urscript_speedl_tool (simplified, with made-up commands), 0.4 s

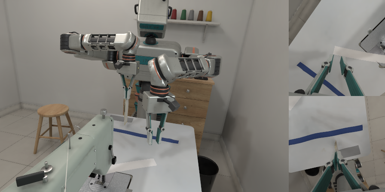R -67 296 858, 0 100 0, -97 0 24, 1. L 63 360 576, 0 100 0, -95 0 -30, 23. Camera 1226, 2 32 95, 100 -7 0

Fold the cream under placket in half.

right: speedl(in_tool([0.000, -0.031, 0.019, 0.00, 0.00, 0.00]), a=5)
right: rq_move(252)
left: speedl(in_tool([0.000, 0.000, 0.000, 0.00, 0.00, 0.00]), a=5)
left: rq_move(213)
